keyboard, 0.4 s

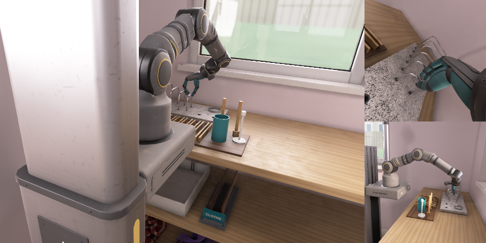R 54 288 1098, -8 98 16, -92 -13 36, 12, tips 12 26 105, 18 52 105, 4 51 103. Base. Camera 388, 2 37 93, 100 -6 0

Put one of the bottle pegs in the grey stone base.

> d9 r65 s5 k1 e4 middle 0 1 1
